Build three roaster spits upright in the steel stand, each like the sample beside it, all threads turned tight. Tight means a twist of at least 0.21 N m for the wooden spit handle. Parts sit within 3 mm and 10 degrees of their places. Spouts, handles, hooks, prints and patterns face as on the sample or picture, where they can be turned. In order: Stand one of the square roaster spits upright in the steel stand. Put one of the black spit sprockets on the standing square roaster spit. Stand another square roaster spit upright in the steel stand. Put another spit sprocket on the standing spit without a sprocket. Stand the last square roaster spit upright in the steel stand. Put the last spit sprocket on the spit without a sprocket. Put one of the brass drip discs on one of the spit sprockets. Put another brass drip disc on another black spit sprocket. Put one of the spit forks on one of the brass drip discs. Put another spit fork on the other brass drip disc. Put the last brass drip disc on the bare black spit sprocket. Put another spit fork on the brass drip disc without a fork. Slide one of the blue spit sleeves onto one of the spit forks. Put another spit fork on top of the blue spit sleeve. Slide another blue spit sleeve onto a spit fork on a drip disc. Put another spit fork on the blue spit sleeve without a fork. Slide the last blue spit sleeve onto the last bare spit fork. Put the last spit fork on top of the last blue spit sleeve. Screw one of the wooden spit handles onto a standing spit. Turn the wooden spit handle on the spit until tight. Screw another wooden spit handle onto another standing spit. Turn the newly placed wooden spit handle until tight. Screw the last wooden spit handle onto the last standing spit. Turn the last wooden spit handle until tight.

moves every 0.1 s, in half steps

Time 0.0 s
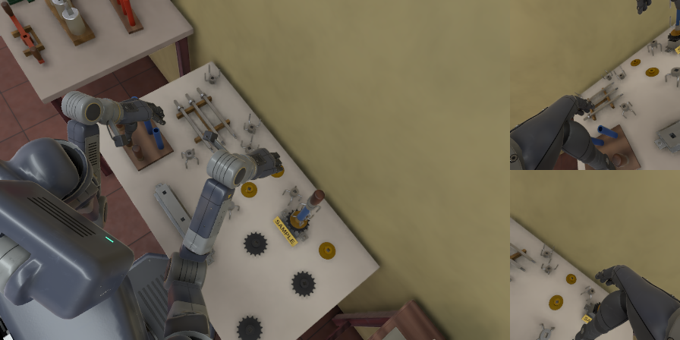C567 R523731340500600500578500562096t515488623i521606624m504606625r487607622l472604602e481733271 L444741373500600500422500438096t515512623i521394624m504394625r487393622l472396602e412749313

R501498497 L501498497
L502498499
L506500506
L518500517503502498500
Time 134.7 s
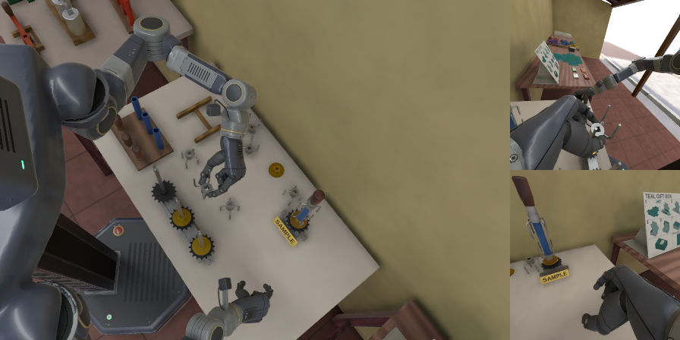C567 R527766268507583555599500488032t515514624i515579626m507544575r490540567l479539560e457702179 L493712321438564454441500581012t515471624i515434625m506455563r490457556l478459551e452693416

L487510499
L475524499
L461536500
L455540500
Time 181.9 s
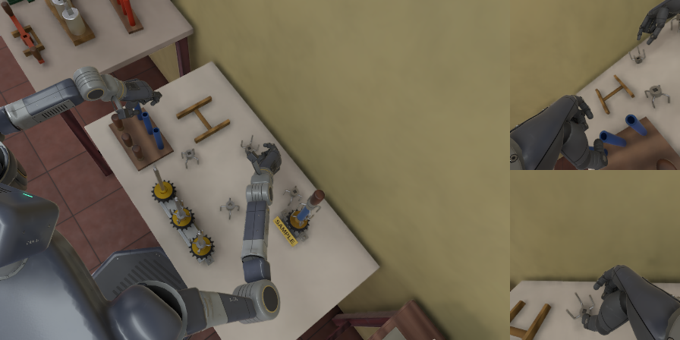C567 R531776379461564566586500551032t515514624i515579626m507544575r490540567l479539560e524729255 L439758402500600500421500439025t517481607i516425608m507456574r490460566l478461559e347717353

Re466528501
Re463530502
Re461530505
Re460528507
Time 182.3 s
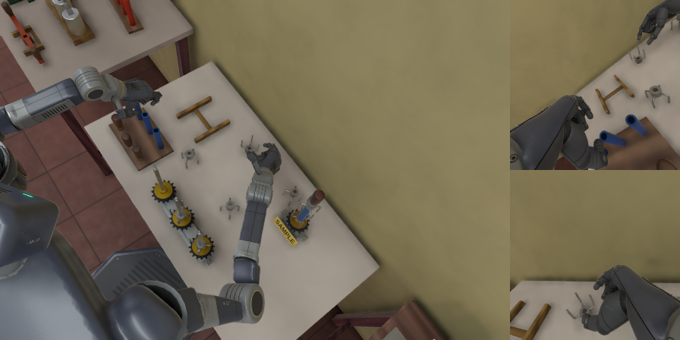C567 R531776379461564566586500551032t515514624i515579626m507544575r490540567l479539560e516735254 L439758402500600500421500439025t517481607i516425608m507456574r490460566l478461559e347717353

R499498498e459526510
Re457524510
Re461518511
hold
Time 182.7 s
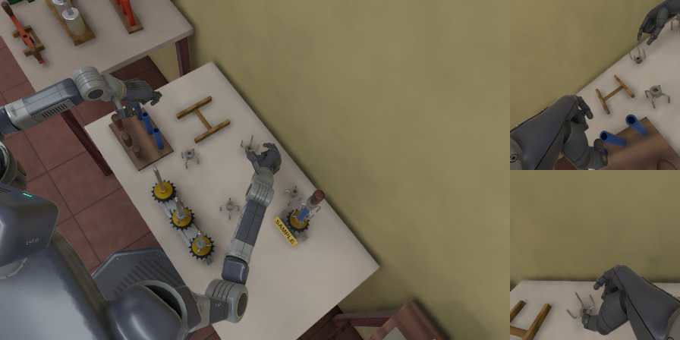C567 R531776379460564566586500552032t515514624i515579626m507544575r490540567l479539560e506740256 L439758402500600500421500439025t517481607i516425608m507456574r490460566l478461559e347717353

hold
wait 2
Lt500501502i500498503m500500502
Lt502507511i501490513m499498518
Lt501518516i503478516m498481539
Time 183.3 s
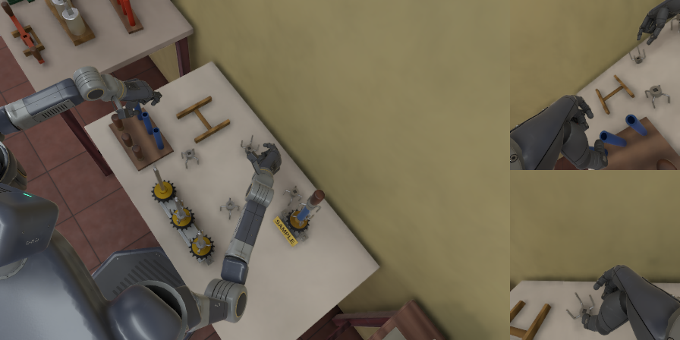C567 R531776379461564566586500551032t515514624i515579626m507544575r490540567l479539560e506741256 L439758402500600500421500439029t517483611i516421614m506457580r490460566l478461559e348717353

Lt498526513i505476511m499449545
Lt499523505i506483503m501446530
Lt499512500i505493500m502459510
Lt499505498i503498499m501481500
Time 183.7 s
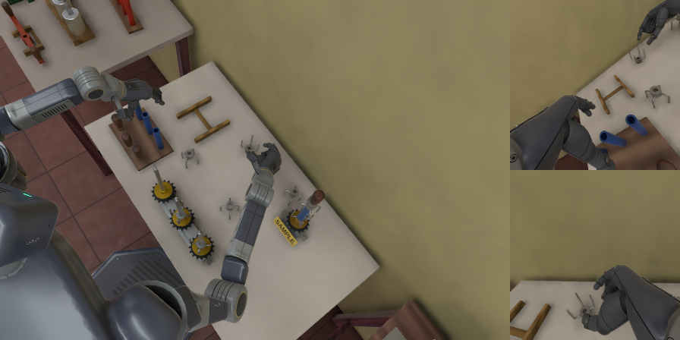C567 R531776379461564566586500551032t515514624i515579626m507544575r490540567l479539560e506741256 L439758402500600500421500439096t516511624i523395625m506401626r490460566l478461559e348717353

Lt499502499
R499500498 Lt499498501i500502501m500501500
R497514503 Lt499489501i500509500m500512500
R493534511 L499500498t500484501i500509500
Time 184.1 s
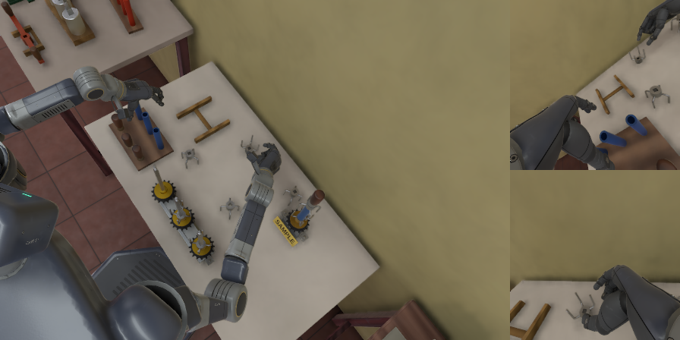C567 R531778379461564566586500551032t515514624i515579626m507544575r490540567l479539560e506740257 L439758402500600500421500439094t515509624i524401626m506399626r490460566l478461559e348717353

R489548516 Lt500488500i500509499m500511499
R485554520 L499498498i500509499m500512500
R487550519 Lt500499498i500511500m500512500
R487542517 Lt500497498i500512500m500512500
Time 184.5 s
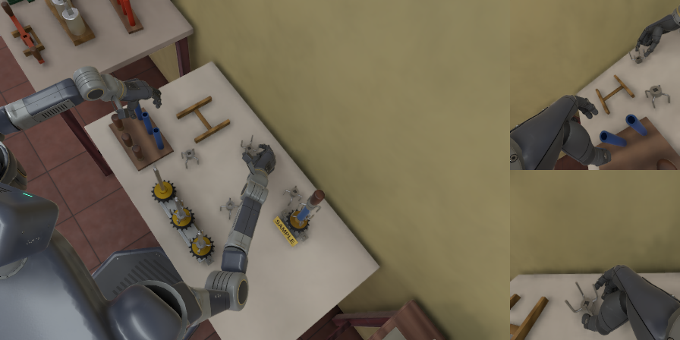C567 R528789384460564566586500552032t515514624i515579626m507544575r490540567l479539560e507738263 L439758402500600500421500439066t515496625i524415625m506415625r490460566l478461559e347717353

R489528516 Lt500490500i500512500m500512500
R488516515 Lt500488500i500505500m500505500
R492506509 Lt500488500i500505500m500505500
Lt500501500i500501500m500501500
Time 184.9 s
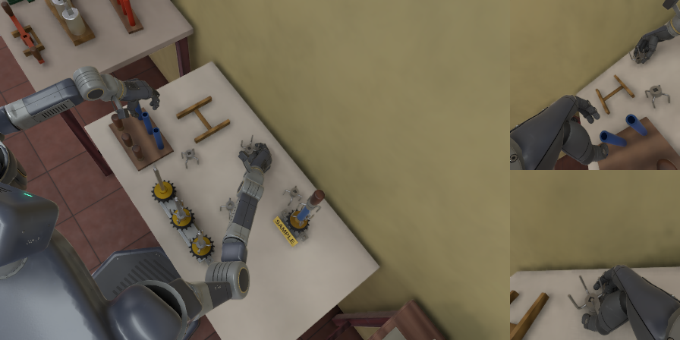C567 R526794387461564566586500552032t515514624i515579626m507544575r490540567l479539560e507737268 L439758402500600500421500439046t515486624i524425625m506425625r490460566l478461559e347717353

Lt500497499i500505499m500505499r500500499l501500499
Lt500496500i500501500m500501500r500500501l501500500
Lr500500501
Lt500499500i500500501m500501500r500500501l500500501
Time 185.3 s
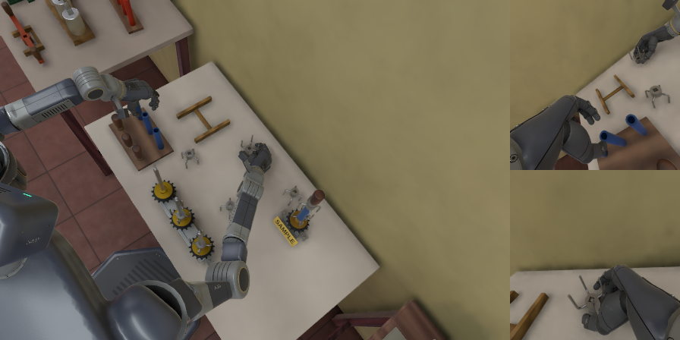C567 R526794387461564566586500551032t515514624i515579626m507544575r490540567l479539560e507737268 L439758402500600500421500439038t515480624i524428625m506428625r490460566l479461559e347717353

Rt500505500i500495500 Lt500493499i500504499m500504499r500500498l500500499
Lt500499500i500499500m501500500r500500499l500500501
Rt500505500i500495500 Li500498500m500498501
Rt500504500i500495500 Lr500500501l500500501
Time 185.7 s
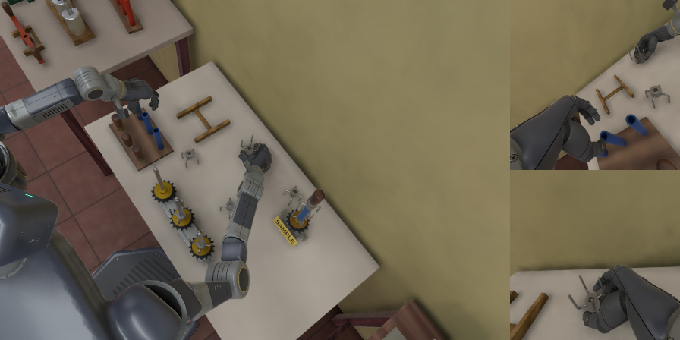C567 R526794387461564566586500551025t515519624i515574626m507544575r490540567l479539560e507737268 L439758402500600500421500439035t515478624i524428625m506428625r490460566l479461560e347717353

Rt500504500i500494500
Rt500504500i500494500
Rt500504500i500494500
Rt500505500i500494500
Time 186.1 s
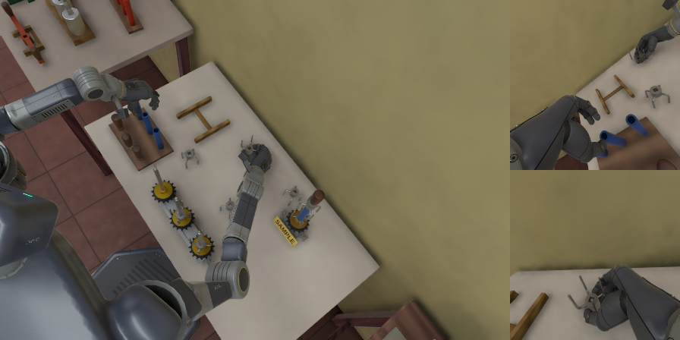C567 R526794387461564566586500551017t515524625i515567626m507544575r490540567l479539560e507737268 L439758402500600500421500439036t515479624i524427625m506427626r490460566l479461560e347717353

Rt500505500i500499500
Rt500503499i500496499r500500499
Rt501510497i502488496m500500498r500500498l500500498
Rt502516495i503481494m500500497r500500497l501500497
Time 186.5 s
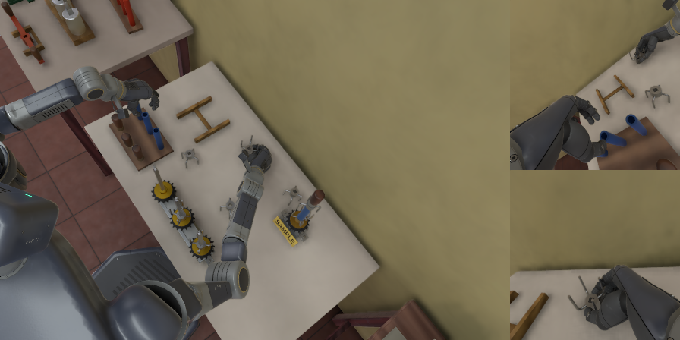C567 R526794387461564566586500551013t515526624i515565625m507544574r490540566l478539560e507737268 L439758402500600500421500439036t515479624i524427625m506427626r490460566l479461560e347717353

Rt502519494i503480493m500500497r500500497
Rt502519495m500500497r500500497l501501497
Rm500500497r500500497
Rm500500497r500500497l500500498
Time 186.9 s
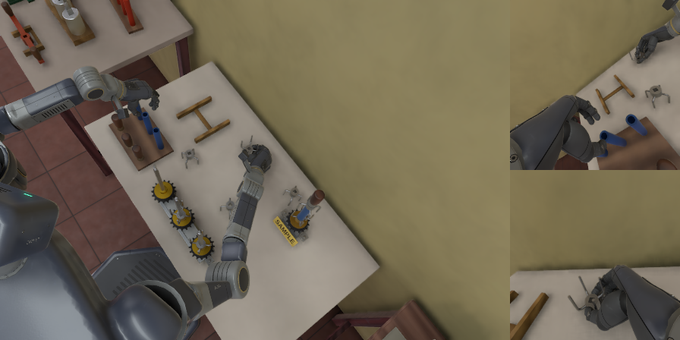C567 R526794387461564566586500551012t515527624i515564625m507544570r490540562l479540556e507737268 L439758402500600500421500439036t515479624i524427625m506427626r490460566l479461560e347717353

R497486499m500500497r500500497l500500498
R497468499
R494448494500494500500m500500497r500501497l500501498
R487432487500486500500
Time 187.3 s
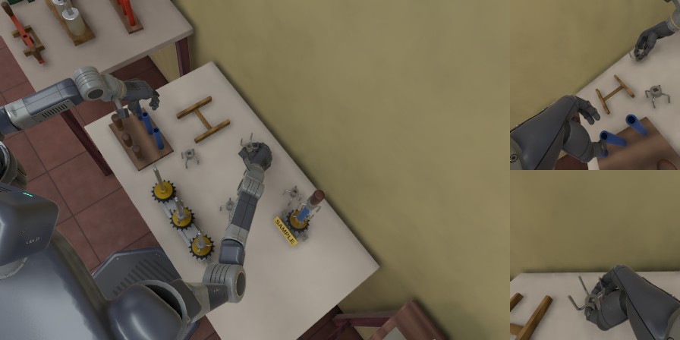C567 R526788387460564565585500553012t515527624i515564625m507544567r490540559l479540553e505738265 L439758402500600500421500439036t515479624i524427625m506427626r490460566l479461560e347717353

R477430480500480500500m500500497l500501498
R467436477500472500500
R463440477501468502500m500501498r500501499l500501499
R463444477501466502500
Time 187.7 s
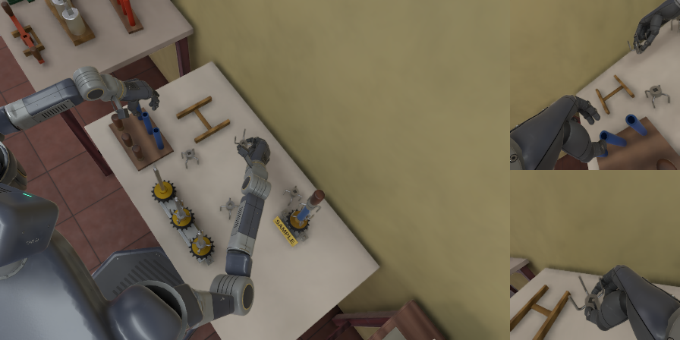C567 R519774383448564556573500568012t515527624i515564625m507544564r490541557l478541551e511737259 L439758402500600500421500439036t515479624i524427625m506427626r490460566l479461560e347717353

R462446475502464499500e532484487
R462448475502464499500r499501499
R459452474500464500500
R458454474500464500500
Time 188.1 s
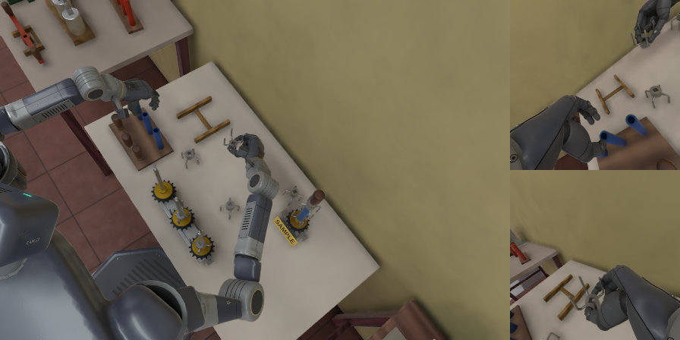C567 R510763377435565540553500585013t515527624i515564625m507545563r490542556l478542551e516735256 L439758402500600500421500439036t515479624i524427625m506427626r490460566l479461560e347717353

R459454474501462502500
R458452474501462502500
R458454474500462500500
R458456474500462500500
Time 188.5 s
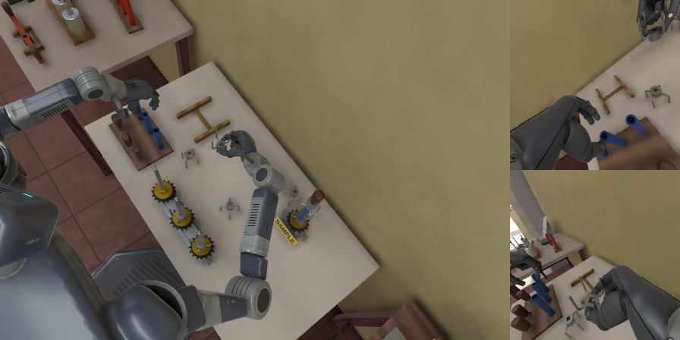C567 R500753371426564520526500596013t515527624i515564625m507545563r490542556l478542551e520731258 L439758402500600500421500439036t515479624i524427625m506427626r490460566l479461560e347717353

R456454475500462500500e524474521
R455454473500462500500e523472524
R455454473500462500500e518474528
R455454473501462502500e513474532
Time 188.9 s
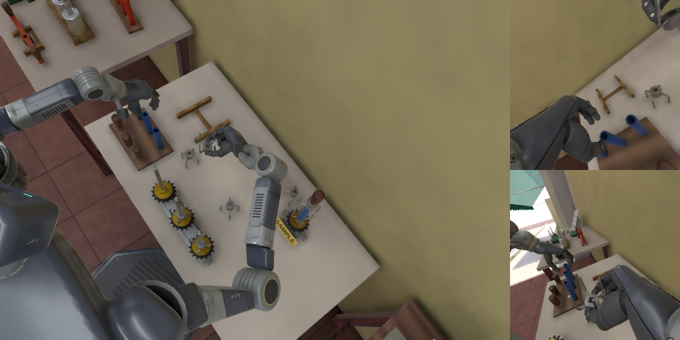C567 R490743364424565498497500600013t515527624i515564625m507545563r490542556l478542551e524726263 L439758402500600500421500439036t515479624i524427625m506427626r490460566l479461560e347717353

R456456475499462503500
R456456475500464500500
R455456473500464500500
R453454474500462500500
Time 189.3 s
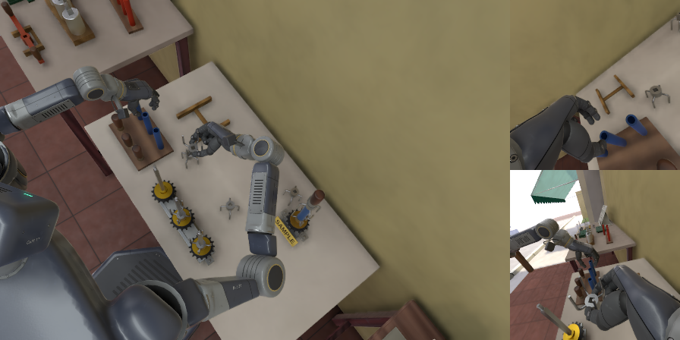C567 R481735359426565479473500596013t515527624i515564625m507545563r490542556l478542551e526720270 L439758402500600500421500439036t515479624i524427625m506427626r490460566l479461560e347717353

R456456475500464500500
R460460475500468500500
R465466478500472500500
R473474482500478500500e501476527
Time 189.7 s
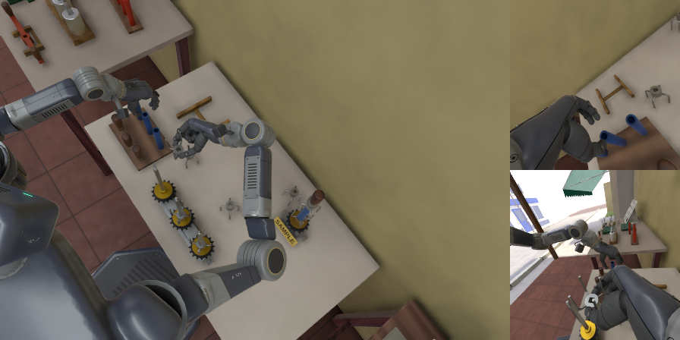C567 R471725353436565459446500584013t515527624i515564625m507545563r490542556l478542551e526715278 L439758402500600500421500439036t515479624i524427625m506427626r490460566l479461560e347717353

R481482487500486500500
hold
R499496496499498503500
R501498497
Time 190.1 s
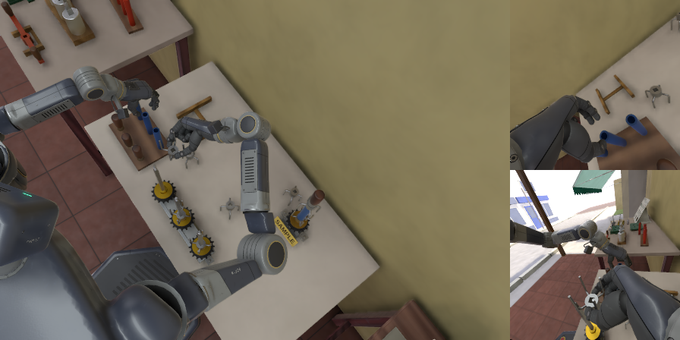C567 R469723351438564455441500581013t515527624i515564625m507545563r490542556l478542551e526713280 L439758402500600500421500439036t515479624i524427625m506427626r490460566l479461560e347717353

hold
hold
R485500486502502499500
R466502475502504499500
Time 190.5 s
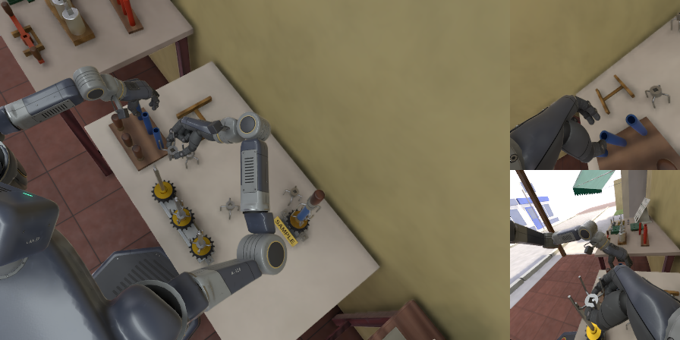C567 R468723350438564455441500581013t515527624i515564625m507545563r490542556l478542551e526714279 L439758402500600500421500439036t515479624i524427625m506427626r490460566l479461560e347717353

R456504468502504499500
R453506467502504499500
R461510471502504499500
R471514478502504499500
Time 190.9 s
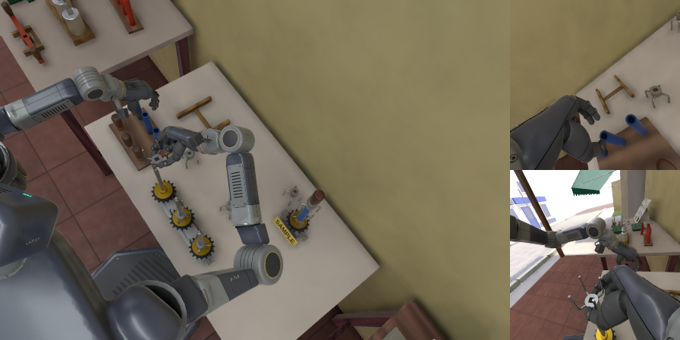C567 R458725344437565458444499583013t515527624i515564625m507545563r490542556l478542551e524720274 L439758402500600500421500439036t515479624i524427625m506427626r490460566l479461560e347717353

R485520488
R496528495e497508492
R501530497
R501532497
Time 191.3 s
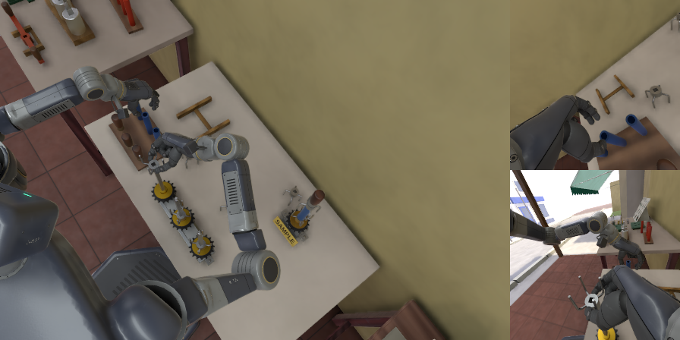C567 R456731343437565459445499583013t515527624i515564625m507545563r490542556l478542551e523722272 L439758402500600500421500439036t515479624i524427625m506427626r490460566l479461560e347717353

R499546496
R499562496
R501578497
R501588497e481522487
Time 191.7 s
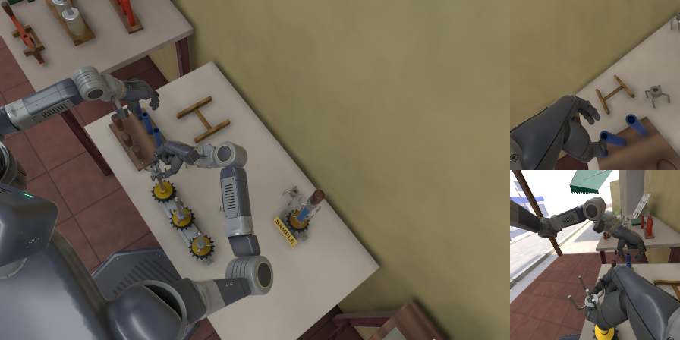C567 R456744343436565459445499583013t515527624i515564625m507545563r490542556l478542551e519728269 L439758402500600500421500439036t515479624i524427625m506427626r490460566l479461560e347717353

R499594498e482520489
R501592497e478520492
R501584497e478518497
R499572498e482514502
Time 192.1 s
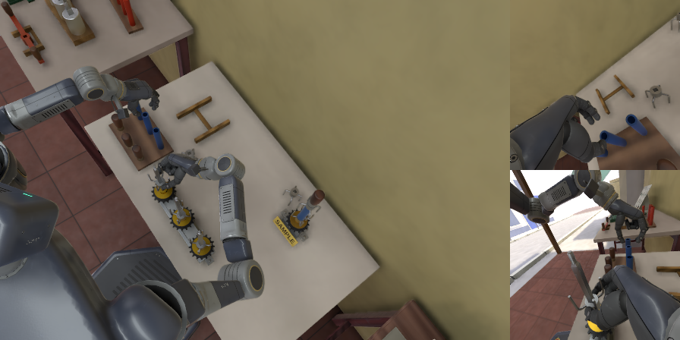C567 R456765343436565459445499583013t515527624i515564625m507545563r490542556l478542551e514732267 L439758402500600500421500439036t515479624i524427625m506427626r490460566l479461560e347717353

R499554498e486508503
R501532497
R499514498
hold
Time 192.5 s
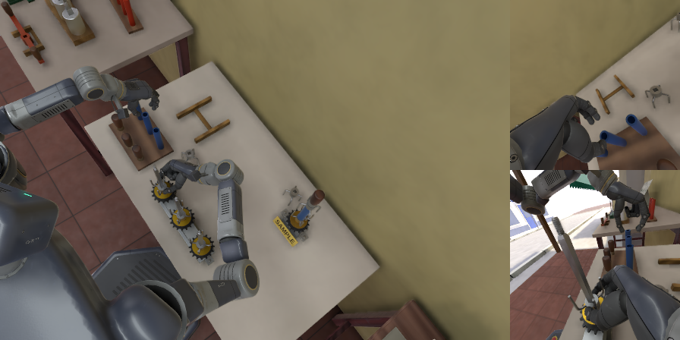C567 R456773343436565459445499583013t515527624i515564625m507545563r490542556l478542551e512734267 L439758402500600500421500439036t515479624i524427625m506427626r490460566l479461560e347717353

hold
R501500497t500514496i502486496r500501500 L497512497500498500500
Rt500505499i501495499 L492526496500494500500
Rt500499500i500501500r500499500 L492532494
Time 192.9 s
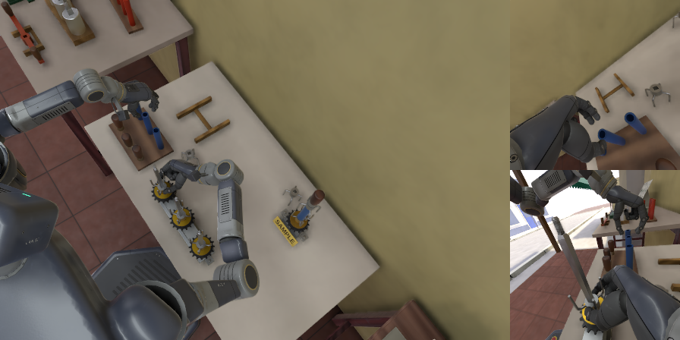C567 R456773343437565459445499583013t515526624i515564625m507545563r490543556l478542551e512734267 L438761402500600500422500438036t515479624i524427625m506427626r490460566l479461560e347719351

Rt500498500i500502500r500499500 L494532494500496500500
Rt500497500i500503500 L495526497
Rt500496500i500504500 L499520498
Rt500488500i500513500m500499505r500500503l501498502 L499510498
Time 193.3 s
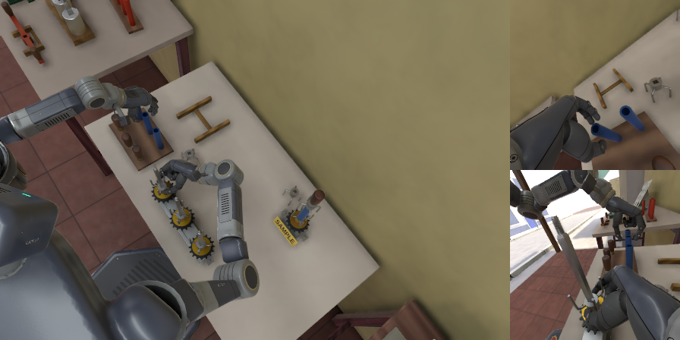C567 R456773343437566459445499583019t515523624i515568625m507545563r490542556l478542551e512734267 L437767401500600500423500436036t515479624i524427625m506427626r490460566l479461560e348722348

Rt500489500i500514500m500498507r500499504l500499503
Rt500492500m499498507r500499507l501498506
R502496499m499500506
R515494508r500500504l500500503
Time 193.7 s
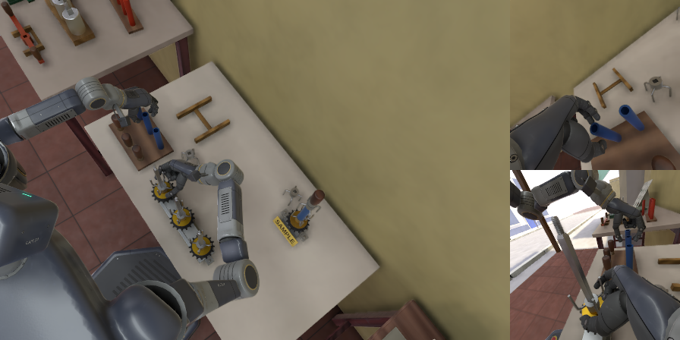C567 R456773343437565459445499583035t515512624i515582625m506543571r490540563l479539557e512734267 L437768401500600500423500436036t515479624i524427625m506427626r490460566l479461560e348722348

R534490518r500500502l500500502
R548488528m500500501r500500502
R553486533499502498500
R552488529503510495500l501500501
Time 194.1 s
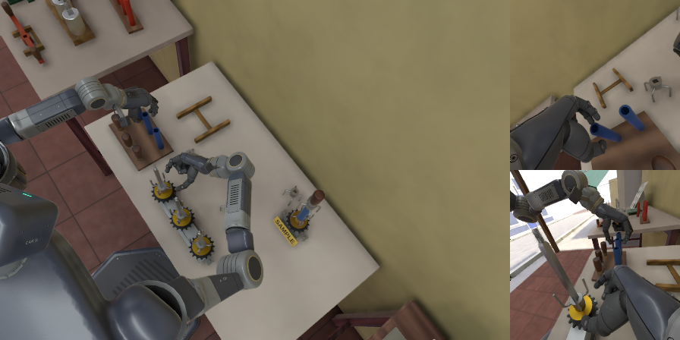C567 R466771349437566459445499584036t515511624i515582625m506543574r490540566l478539559e515729273 L437768401500600500423500436036t515479624i524427625m506427626r490460566l479461560e348722348

R549490521503518491500
R546492516503524484500e523494480 L501498496
R543494515504528482500e522496471
R540496512504530482500
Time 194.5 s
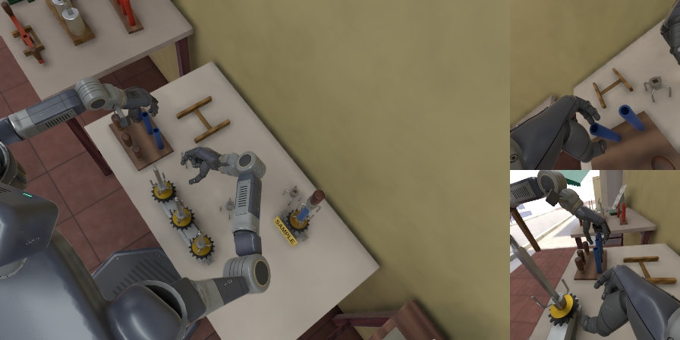C567 R476770355438573472460502592036t515511624i515582625m506543574r490541566l479539560e519728269 L437768401500600500423500436036t515479624i524427625m506427626r490460566l479461560e348722348

R537496509502530482500
R535496509502530482500
R532496508504530482500
R532496508504530482500
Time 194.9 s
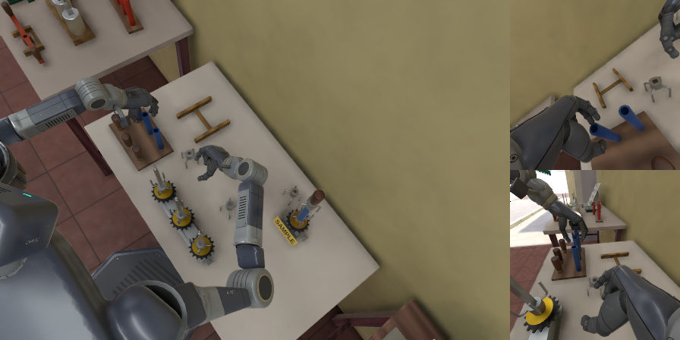C567 R484770358444582487483504598036t515511624i515582625m506543574r490541566l479539560e520729261 L437768401500600500423500436036t515479624i524427625m506427626r490460566l479461560e348722348

R532496508504530482500
R530498507504530482500
R527498506505528484500e504502480
R520498504504522488500
